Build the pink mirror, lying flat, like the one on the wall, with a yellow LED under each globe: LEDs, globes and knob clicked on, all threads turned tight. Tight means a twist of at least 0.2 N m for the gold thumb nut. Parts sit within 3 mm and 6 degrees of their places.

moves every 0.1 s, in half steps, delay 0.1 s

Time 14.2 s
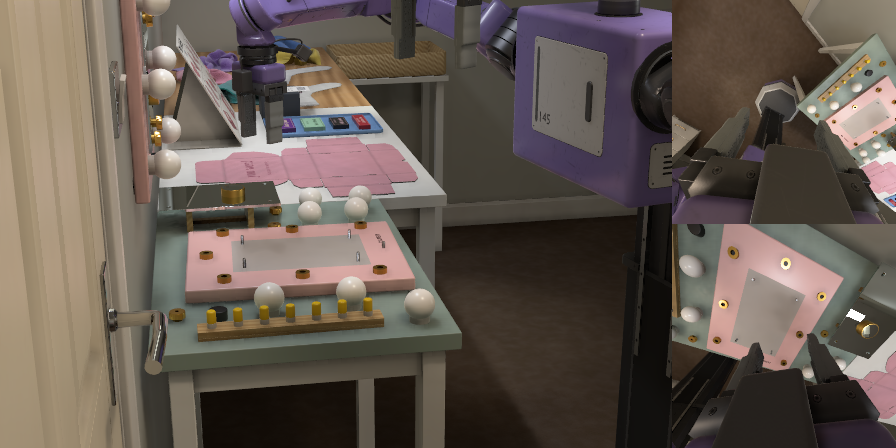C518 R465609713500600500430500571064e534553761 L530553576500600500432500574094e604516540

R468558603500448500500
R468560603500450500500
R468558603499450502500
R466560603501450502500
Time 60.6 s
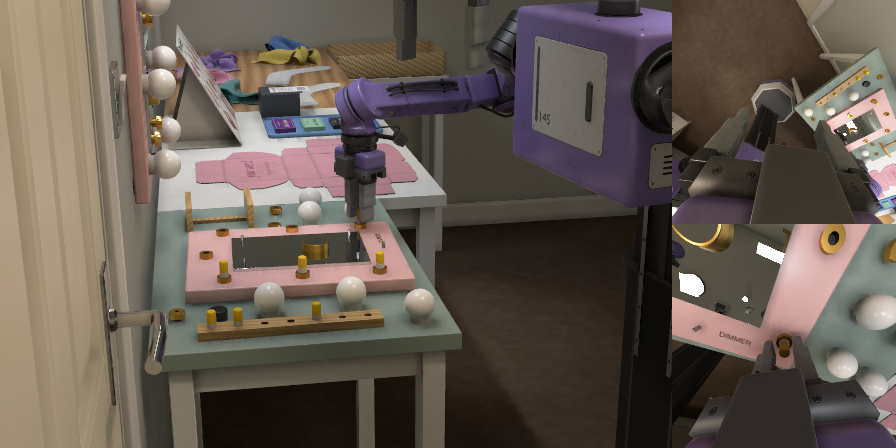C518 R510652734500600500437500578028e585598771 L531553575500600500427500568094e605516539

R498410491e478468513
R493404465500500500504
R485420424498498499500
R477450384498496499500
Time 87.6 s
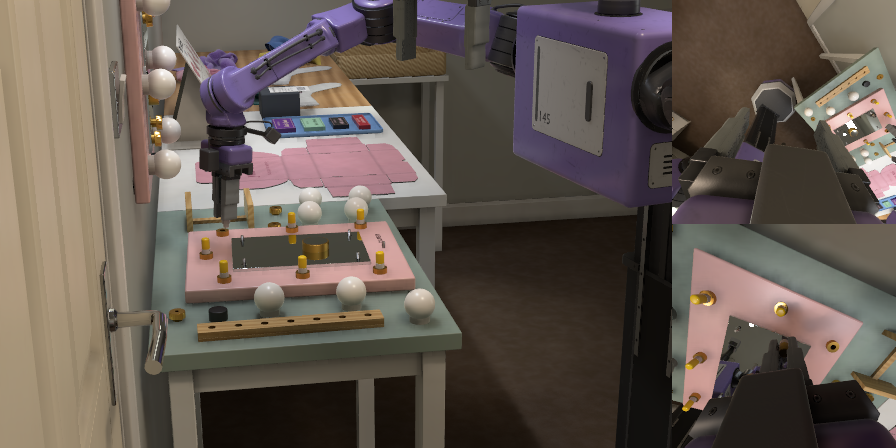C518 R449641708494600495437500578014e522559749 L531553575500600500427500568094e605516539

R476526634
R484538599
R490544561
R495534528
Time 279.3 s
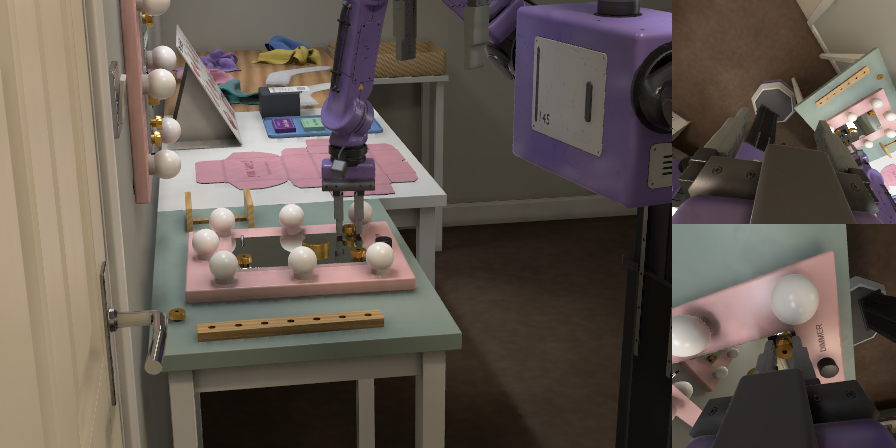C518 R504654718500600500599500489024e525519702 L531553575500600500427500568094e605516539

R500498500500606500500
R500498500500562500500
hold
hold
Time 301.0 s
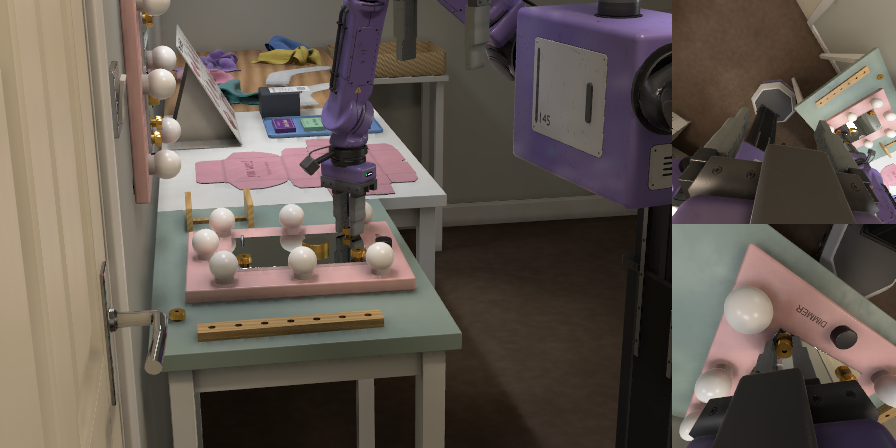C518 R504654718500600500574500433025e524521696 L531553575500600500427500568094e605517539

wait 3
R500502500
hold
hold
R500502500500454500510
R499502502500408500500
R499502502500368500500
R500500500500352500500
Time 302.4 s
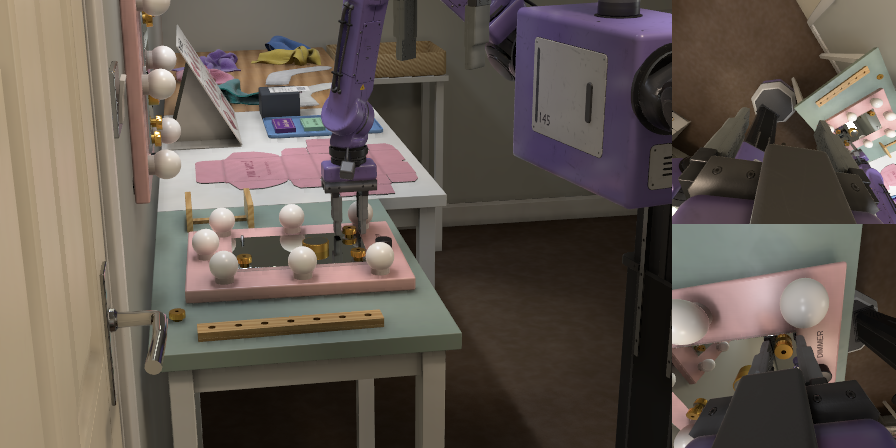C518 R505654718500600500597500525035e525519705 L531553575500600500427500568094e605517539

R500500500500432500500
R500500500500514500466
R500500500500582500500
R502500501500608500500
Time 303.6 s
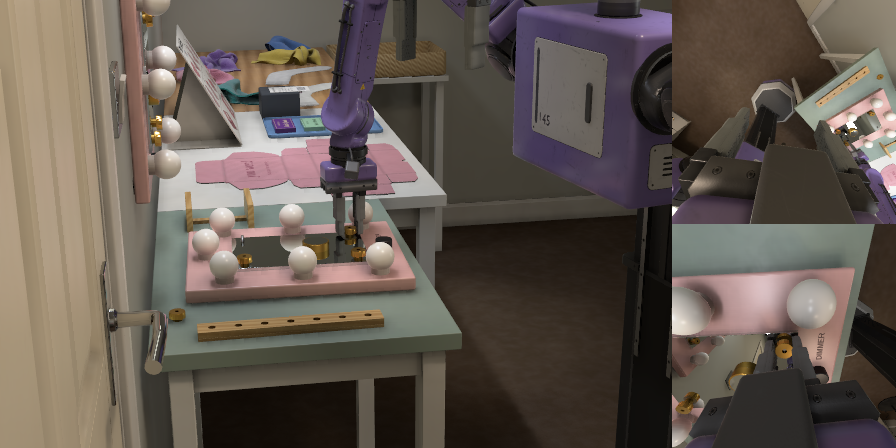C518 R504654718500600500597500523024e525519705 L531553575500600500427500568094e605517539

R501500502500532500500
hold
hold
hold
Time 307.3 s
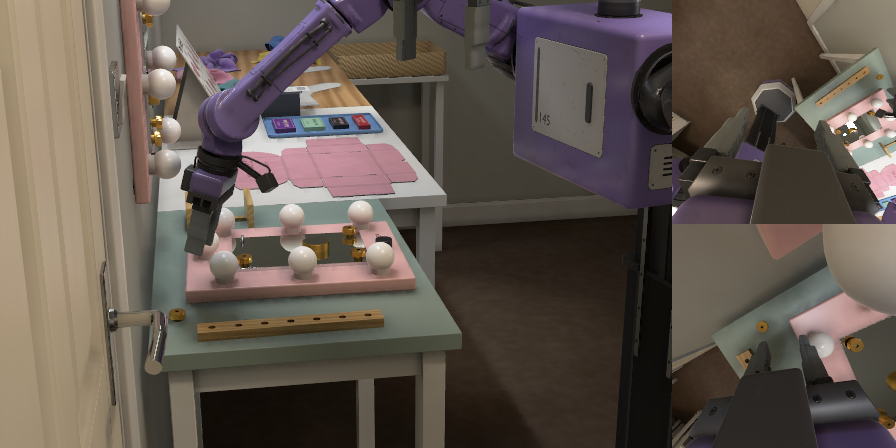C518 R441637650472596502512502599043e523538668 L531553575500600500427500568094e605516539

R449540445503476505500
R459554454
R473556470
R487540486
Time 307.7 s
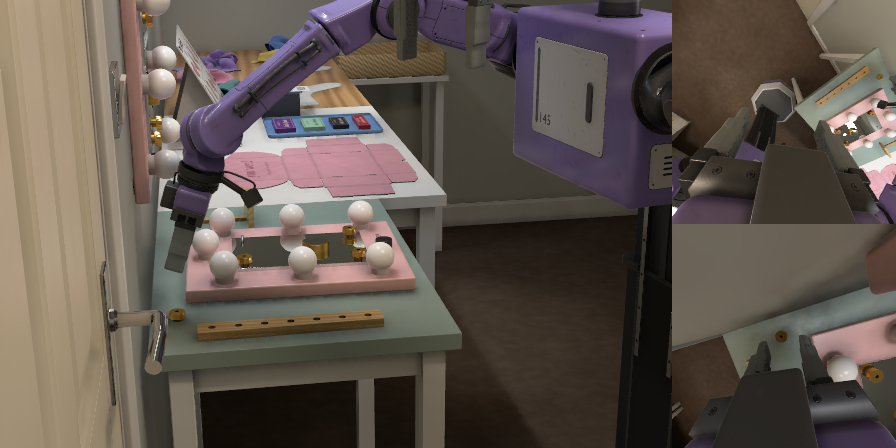C518 R434643642469595499498500600043e519550668 L531553575500600500427500568094e605516539

R497522497
hold
hold
hold
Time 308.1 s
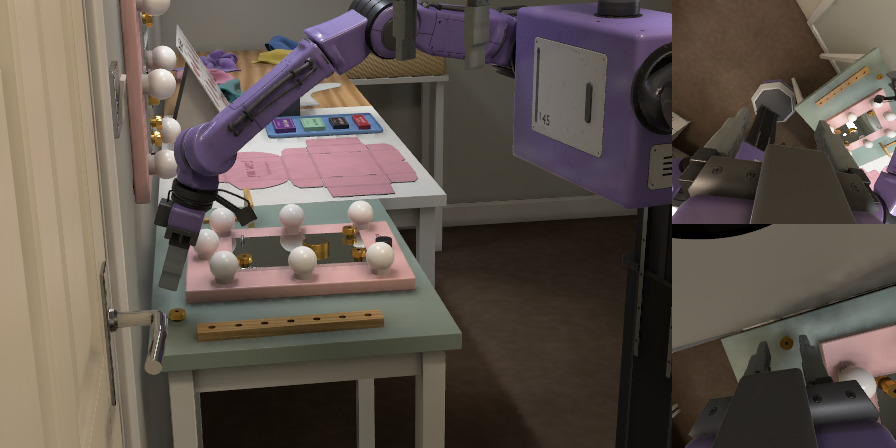C518 R433647641469595499498500600043e518552667 L531553575500600500427500568094e605516539

hold
hold
hold
hold
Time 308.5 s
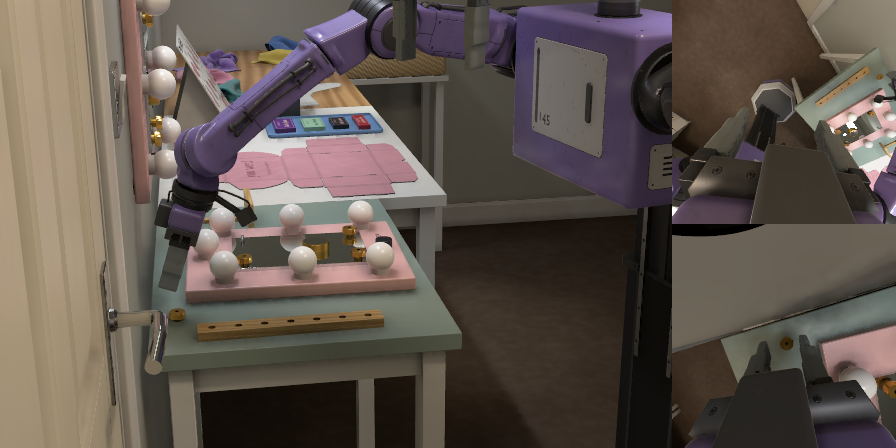C518 R433647641469595499498500600043e518552667 L531553575500600500427500568094e605516539

R500514500
R500530500
R500554500
R500568500
R500566500
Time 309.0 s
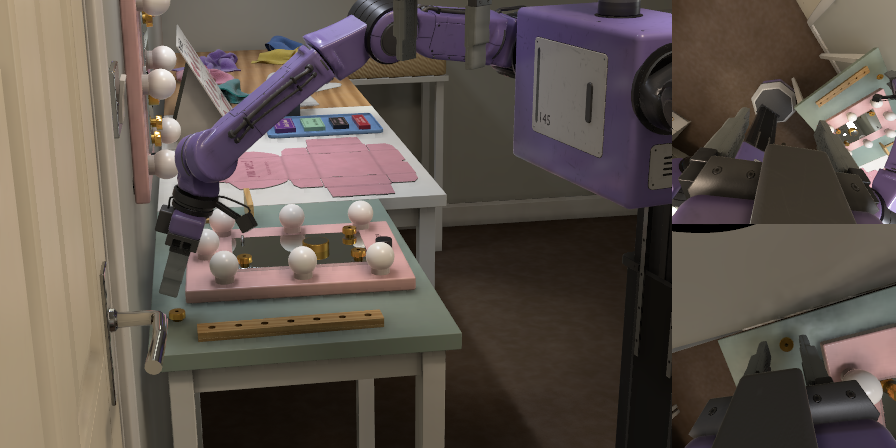C518 R433652641469595499498500600043e517557667 L531553575500600500427500568094e605516539

R500554500
R500534500
hold
hold
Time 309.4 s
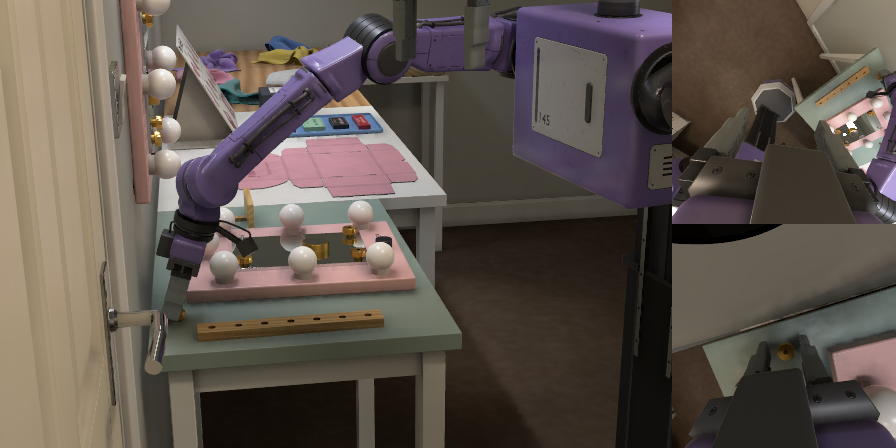C518 R433661641469595499498500600043e516563668 L531553575500600500427500568094e605516539

R500502500501500502460
R500500500502500501460
R502500501500500500466
hold
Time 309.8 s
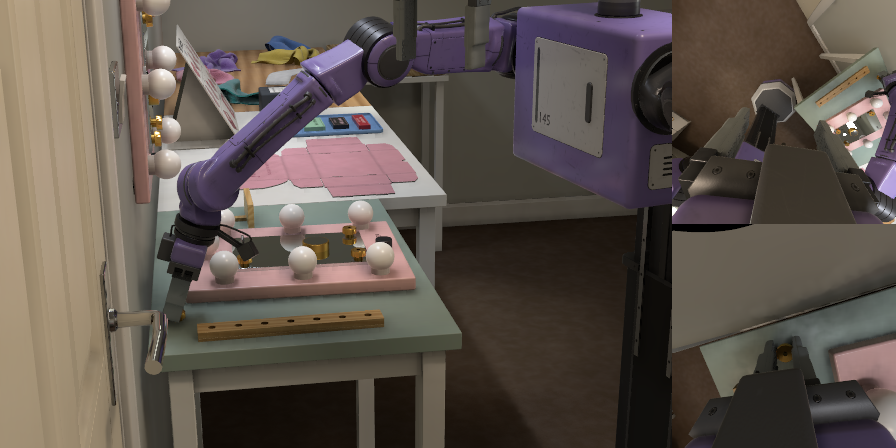C518 R433661641468595500498500600024e516564667 L531553575500600500427500568094e605516539

hold
hold
R500482500
R499462502
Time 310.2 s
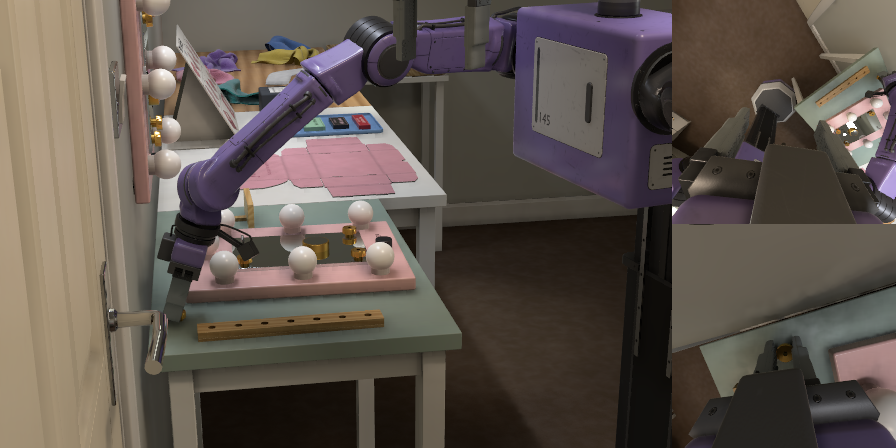C518 R433661641469595499498500600024e516563667 L531553575500600500427500568094e605516539

R501430504
R507406512
R516394527500496500500
R523400544500488500500
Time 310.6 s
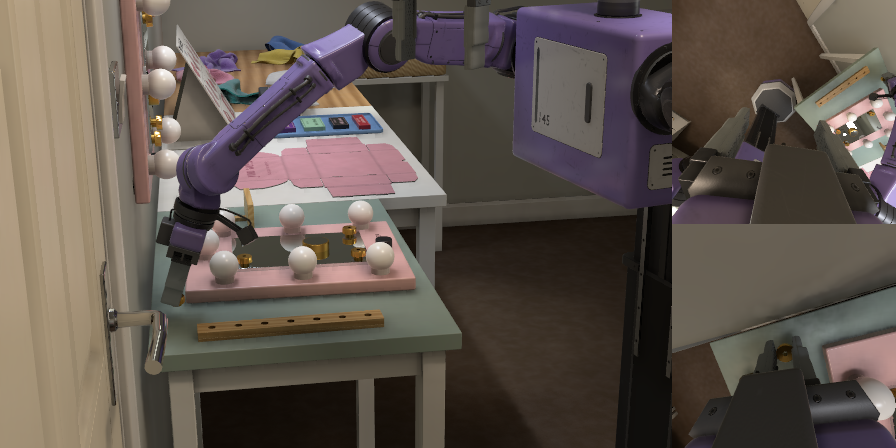C518 R433653642468595499498500600024e517556667 L531553575500600500427500568094e605516539

R529422560500476500500
R537448570501464498500
R544472584501456498500
R549486596501454498500
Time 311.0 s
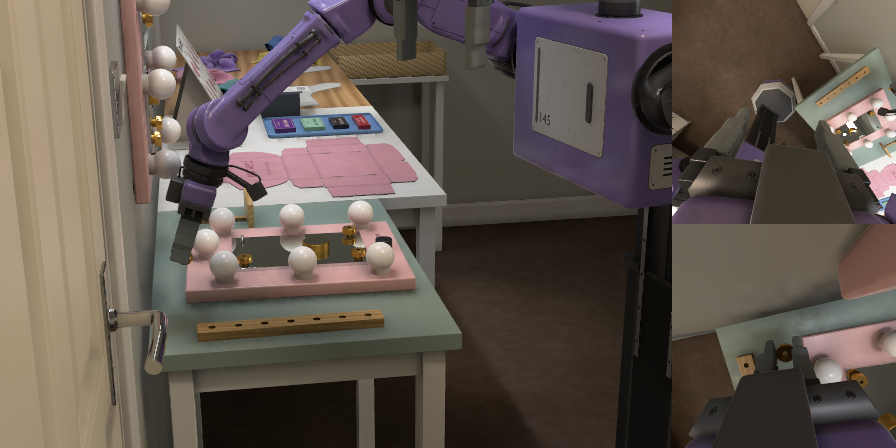C518 R438638651468595495485500599024e520536676 L531553575500600500427500568094e605516539

R552494605500452500500
R551498609500452500500
R548500612500450500500
R542500613501450498500
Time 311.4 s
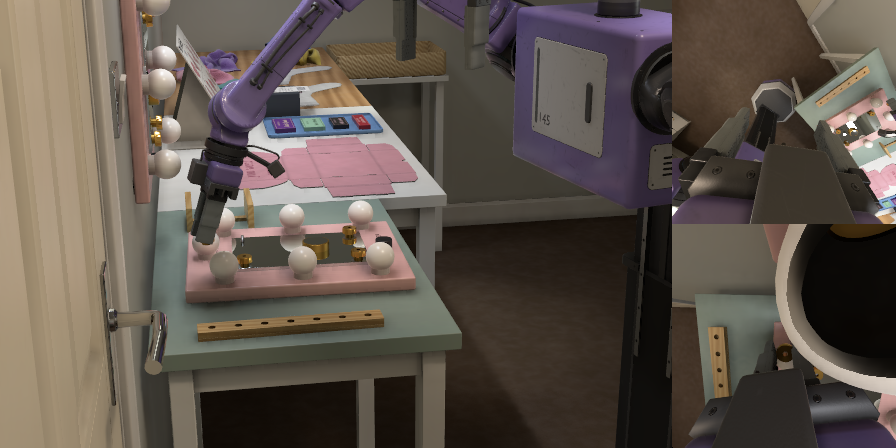C518 R446637668471595487460500592024e520526695 L531553575500600500427500568094e605517539

R537500616501452498500
R530502618501452498500
R526502619500452500500
R522504618500452500500
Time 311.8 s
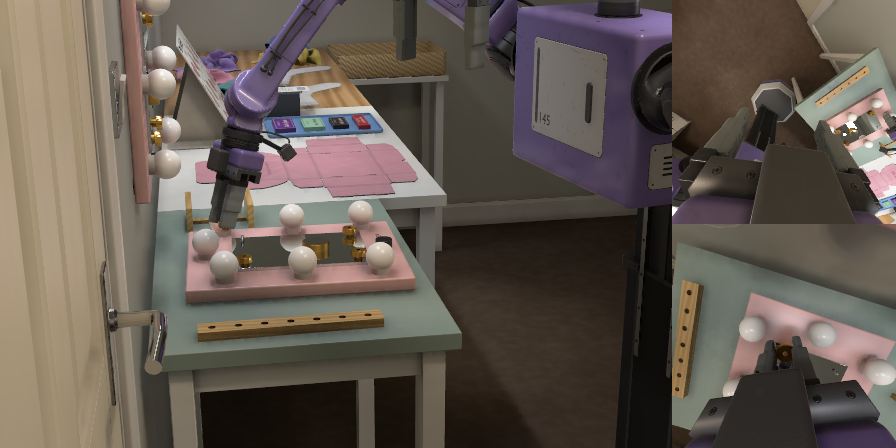C518 R450637684475595481440500580024e520525712 L531553575500600500427500568094e605517539

R517506606500452500500
R514514593500454500500
R512530580502464501500
R510548571502476501500
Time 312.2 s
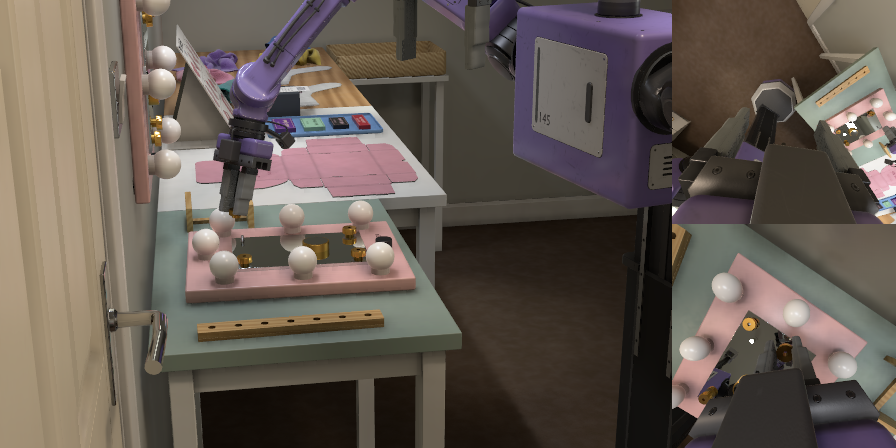C518 R453638701481595475421500562024e524529732 L531553575500600500427500568094e605517539

R507556552
R504554532500494500500
R502536515
hold
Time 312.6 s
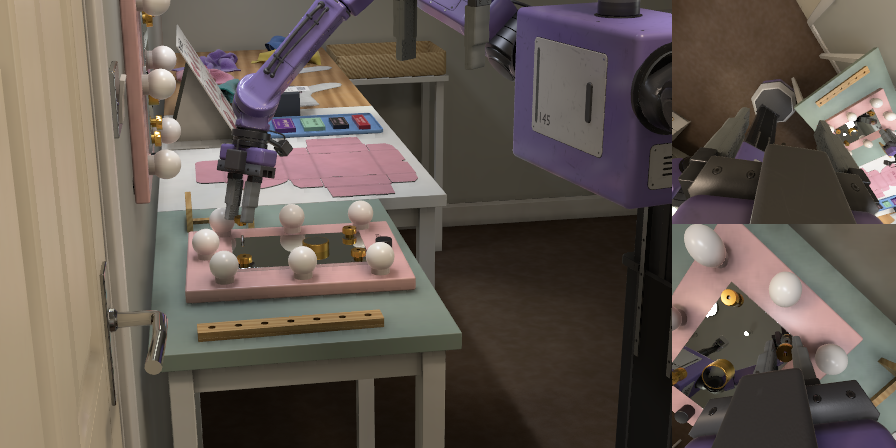C518 R455647711483595473415500553024e523538740 L531553575500600500427500568094e605517539

R502506501
hold
hold
hold
hold
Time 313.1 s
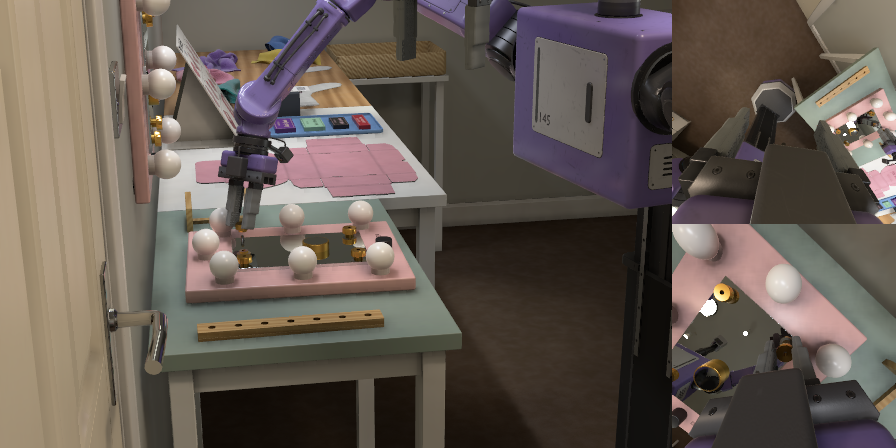C518 R455648711483595473415500553024e523538741 L531553575500600500427500568094e605516539

R499504498
R497508497
R497512497
R497512497
R499514498
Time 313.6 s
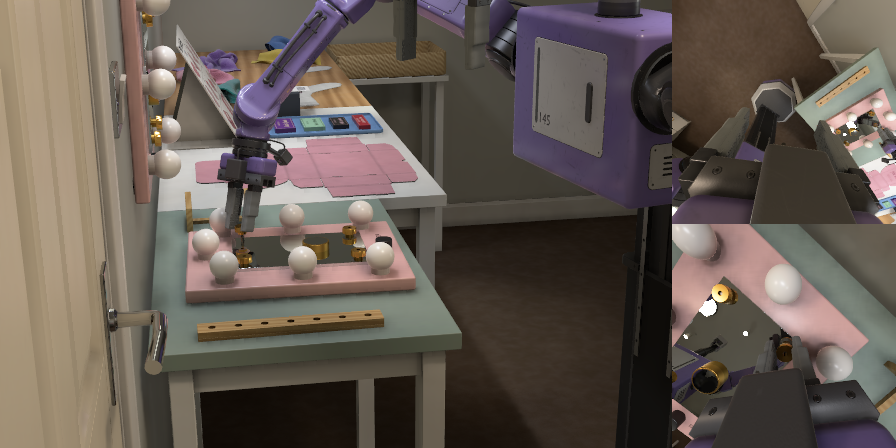C518 R454650711483595473415500553024e522539740 L531553575500600500427500568094e605516539

R500514500
R500514500
R500514500500504500500
R498508501500516500500
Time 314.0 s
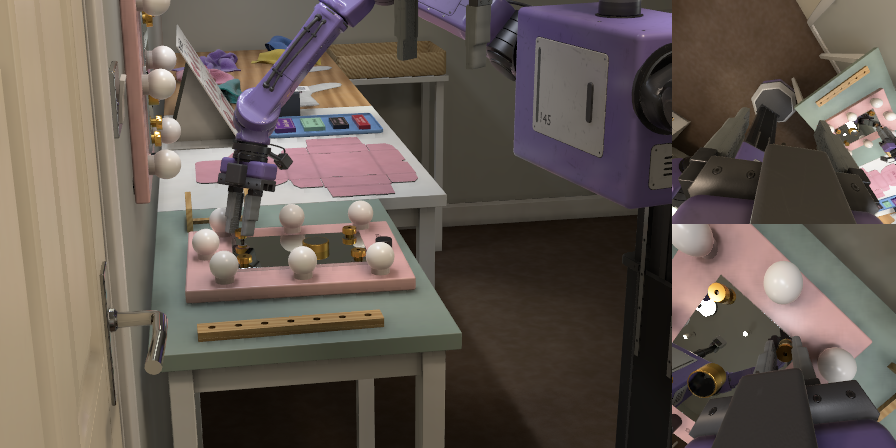C518 R454652711483595473415500553024e521541740 L531553575500600500427500568094e605517539

R498502501500530500500
R498502501500542500500
R496502501500548500500
R495502503500552500500
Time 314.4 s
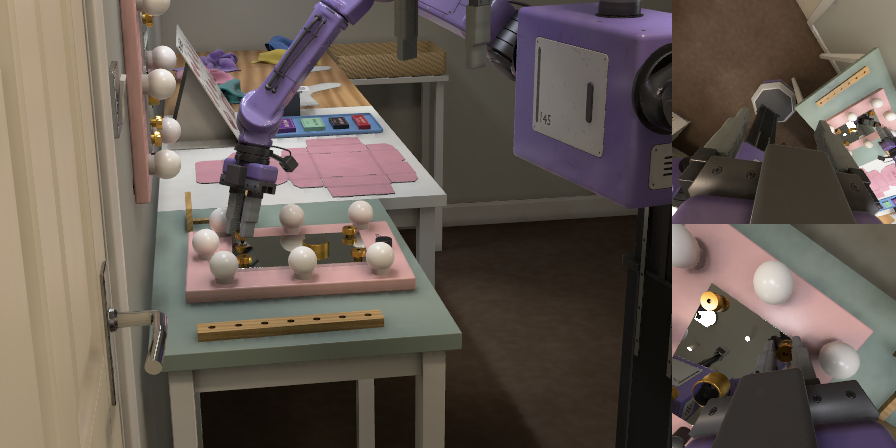C518 R454652711479595476424500565024e521539738 L531553575500600500427500568094e605516539

R497502503500552500500
R497502503500552500500
R497502503500552500500
R497502503500552500500
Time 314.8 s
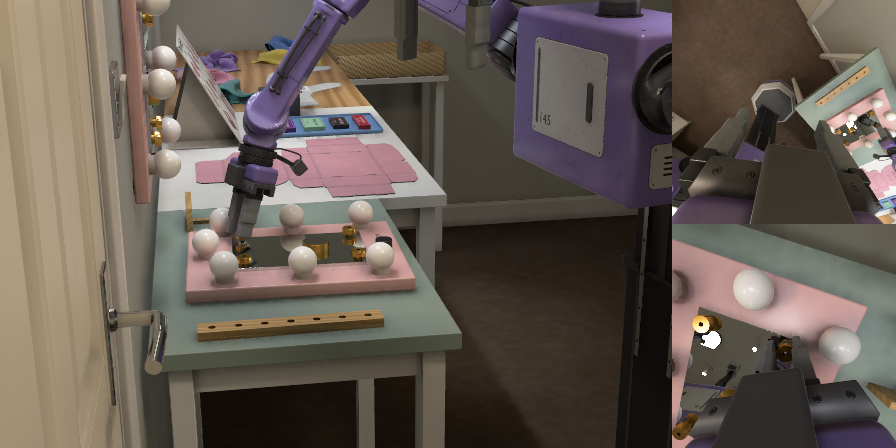C518 R454652711474595483445500584024e520535731 L531553575500600500427500568094e605516539

R497502503500552500500
R497502503500552500500
R497502503500548500500
R498502501500536500500
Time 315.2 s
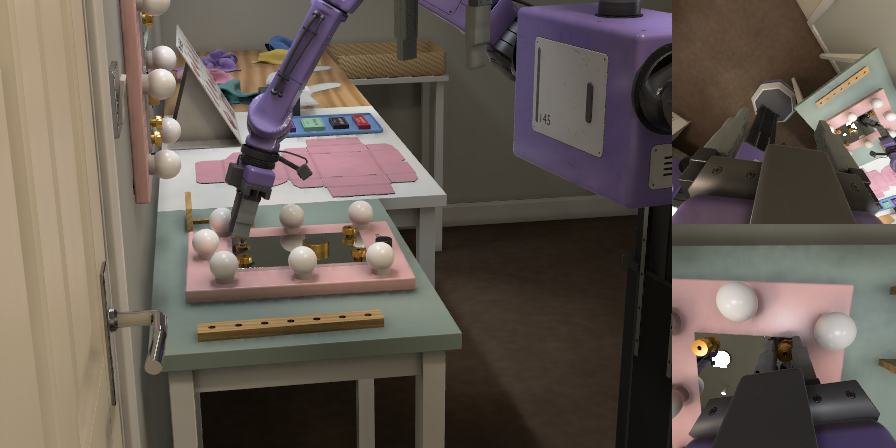C518 R453652712470595491471500596024e518531722 L531553575500600500427500568094e605516539

R498502501
hold
hold
hold
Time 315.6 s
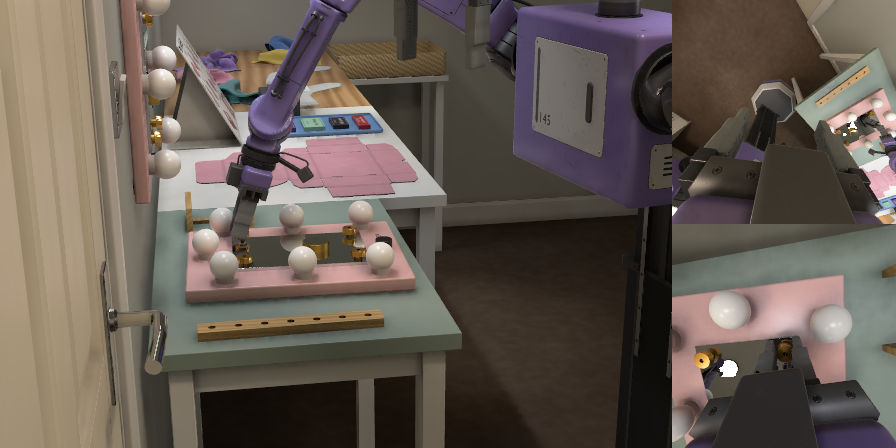C518 R453652712469595495483500599024e517530716 L531553575500600500427500568094e605516539

R498502499500500500511
hold
hold
hold
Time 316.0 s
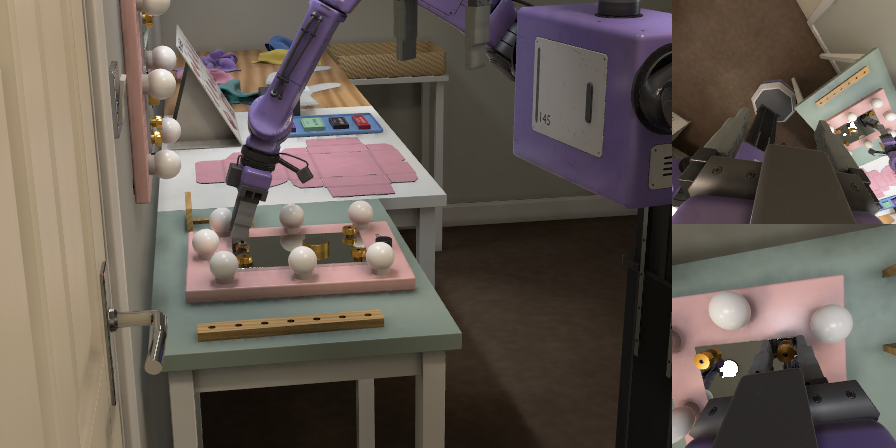C518 R453652712469595495483500599035e517531716 L531553575500600500427500568094e605516539

R502500501501500498500
R506498502503500488500
R510500503504500476500
R510500501506500469500
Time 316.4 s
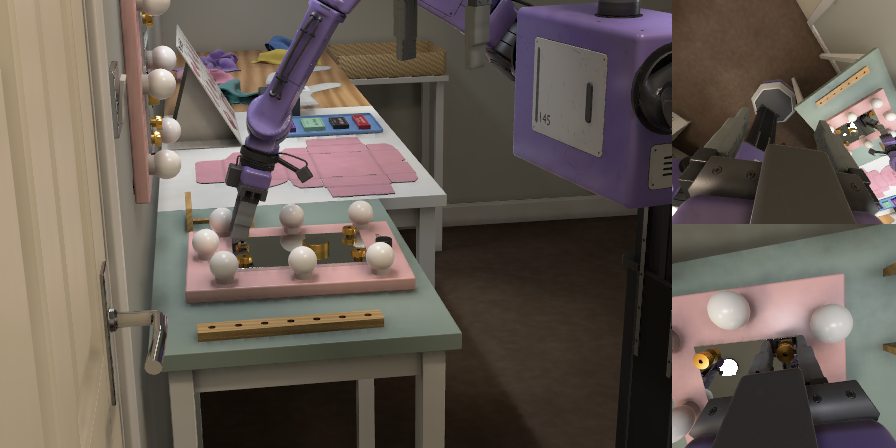C518 R454652712474596496483500599035e517531715 L531553575500600500427500568094e605516539

R510504501506500464500
R510504501506500462500
R510504503506500462500
R508502502505500472500
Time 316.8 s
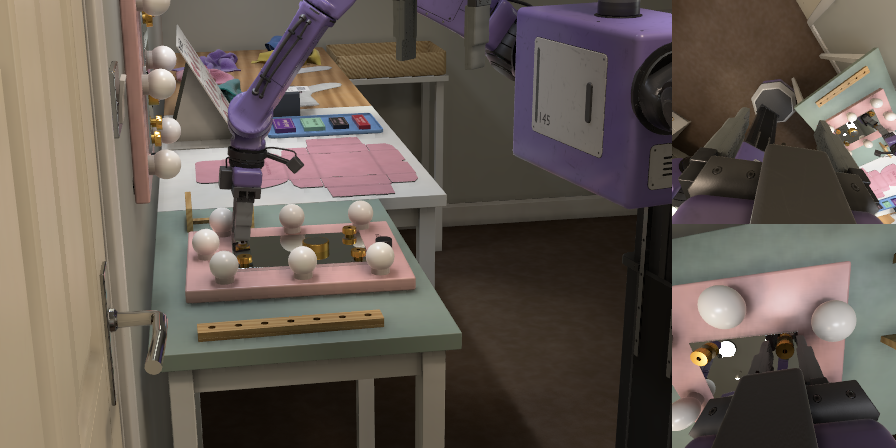C518 R455653713493600499483500599035e514535710 L531553575500600500427500568094e605516539

hold
hold
hold
hold
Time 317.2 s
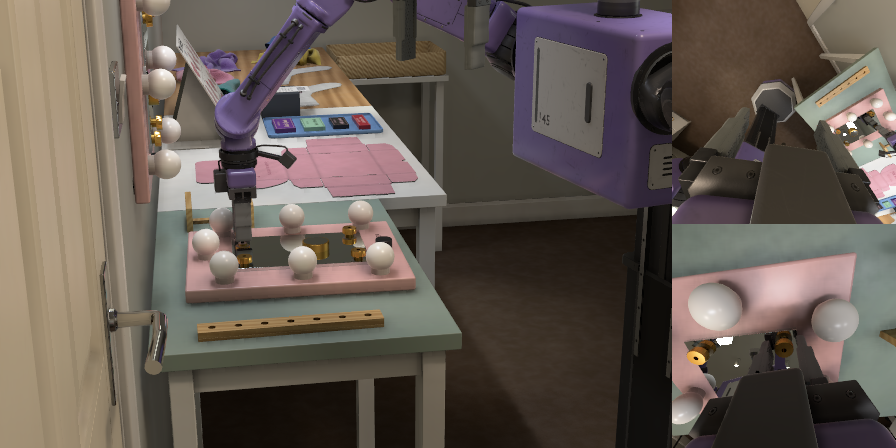C518 R456653713500600500483500599035e513537709 L531553575500600500427500568094e605516539

hold
R500500500500458500500
R500500500500414500500
R500500500500380500500
R500500500500366500500
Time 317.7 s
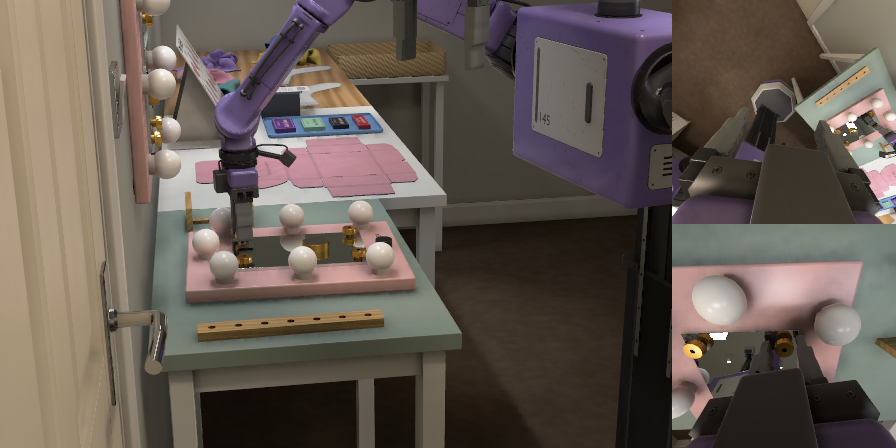C518 R456653713500600500467500594035e513537711 L531553575500600500427500568094e605516539

R500500500500362500500
R500500500500360500500
R500500500500360500500
R500500500500360500500
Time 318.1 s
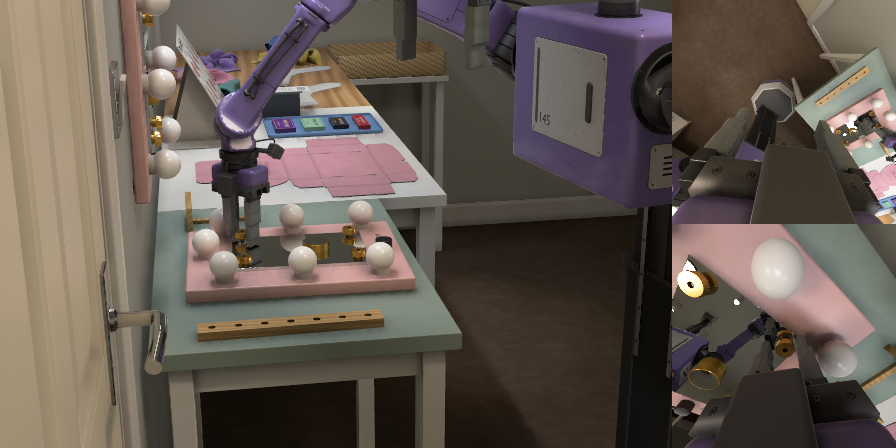C518 R456653713500600500408500539035e514538721 L531553575500600500427500568094e605516539

R500500500500360500500
R498500499500360500500
R500500500500360500500
R500500500500360500500
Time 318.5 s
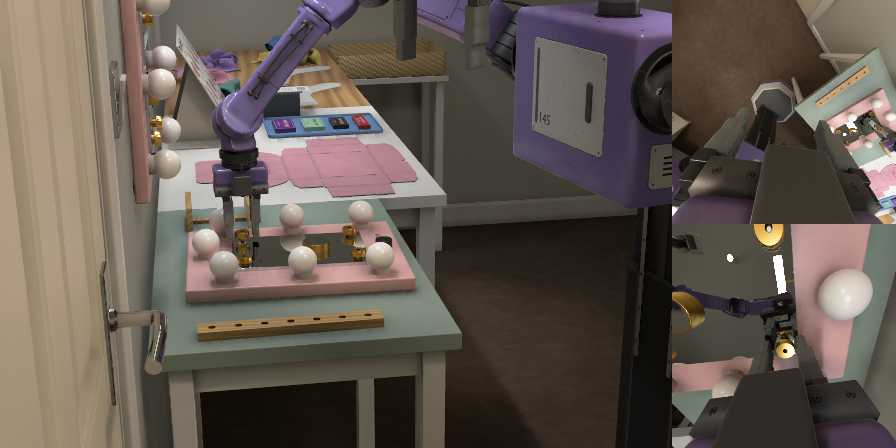C518 R456653713500600500407500464035e515541729 L531553575500600500427500568094e605516539

R500500500500360500500
R500500500500376500500
R500500500500450500500
R500500500500536500465
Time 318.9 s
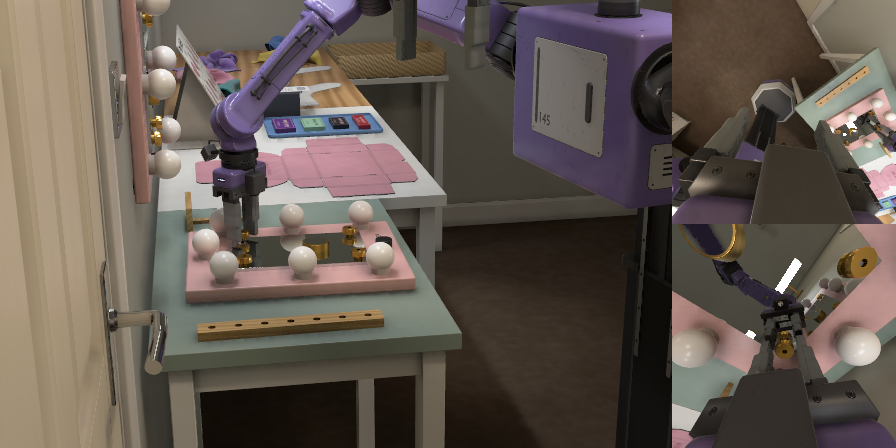C518 R456653713500600500454500411035e517545735 L531553575500600500427500568094e605516539

R500500500500604500500
R500498500500638500500
R500498500500650500500
R500498500500654500500
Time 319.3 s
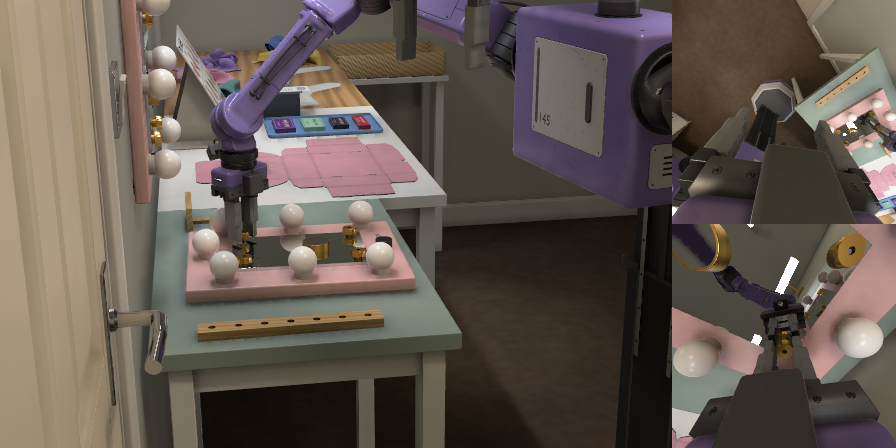C518 R456653713500600500417500444025e515542729 L531553575500600500427500568094e605516539

R499498502500654500500
R501498502502654501500
R501498502502654501500
R501498502502654501500
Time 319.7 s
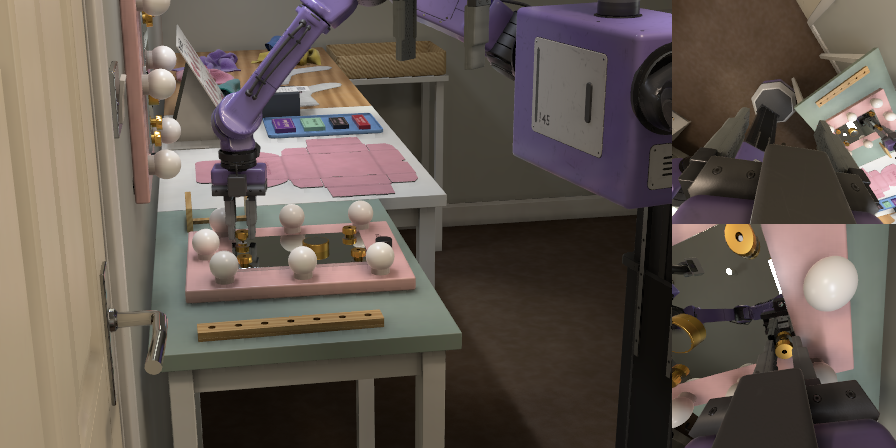C518 R456653712500600499401500513025e514539722 L531553575500600500427500568094e605516539

R502498501500654500500
R502498501500654500500
R502498501501654498500
R502498501501654498500
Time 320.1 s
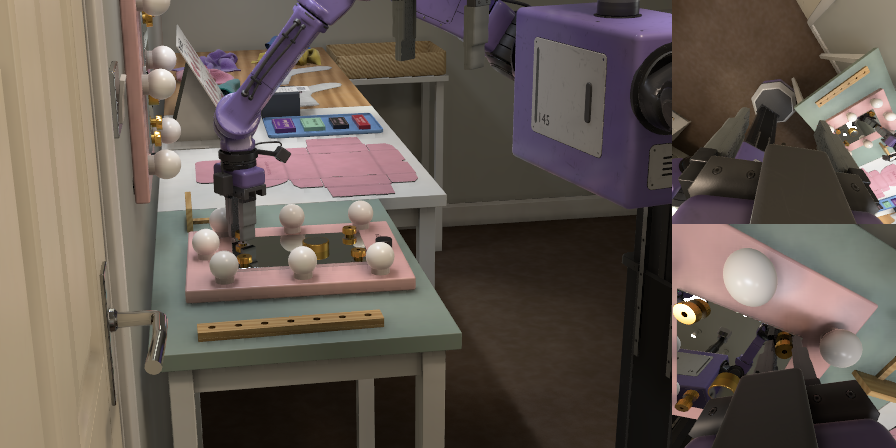C518 R456653713500600500452500588025e513537711 L531553575500600500427500568094e605516539

R504498501501654498500
R504498501500654500500
R504498501500654500500
R504498501500654500500
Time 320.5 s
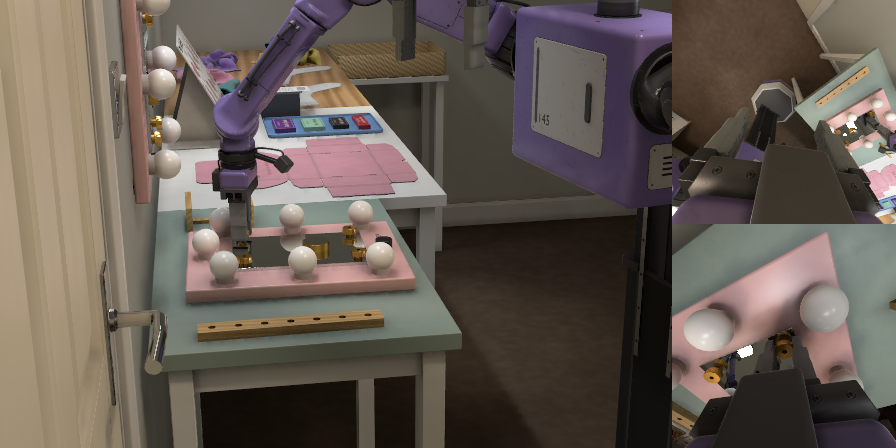C518 R455653713500600500524500597025e513537705 L531553575500600500427500568094e605516539

R502498499500652500500
R502498499500652500500
R502498499500652500500
R502498499500654500500
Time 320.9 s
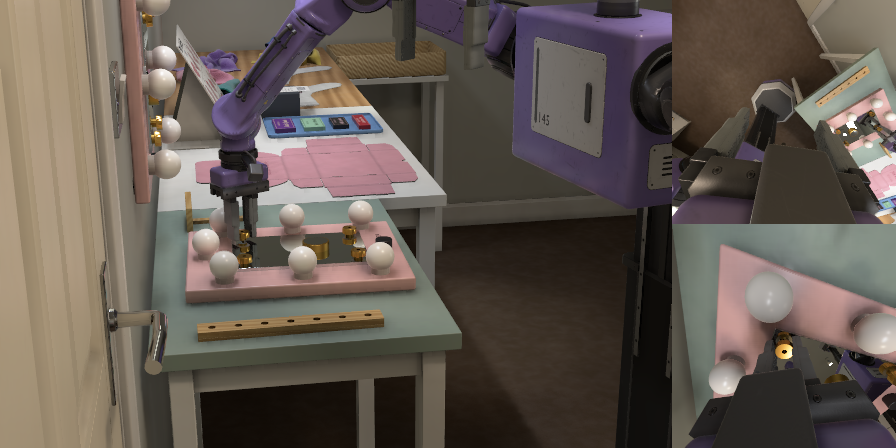C518 R456653713500600500592500538025e513539695 L531553575500600500427500568094e605516539

R502498499500654500500
R502498499500654500500
R502498499500654500500
R501498498500646500500
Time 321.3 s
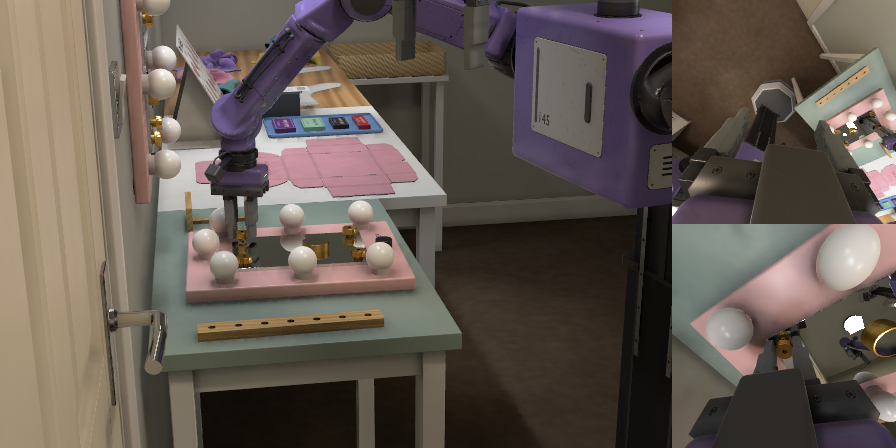C518 R456654713500600500590500457025e513541689 L531553575500600500427500568094e605516539

R500498500500608500500
hold
R500498500500526500500
hold
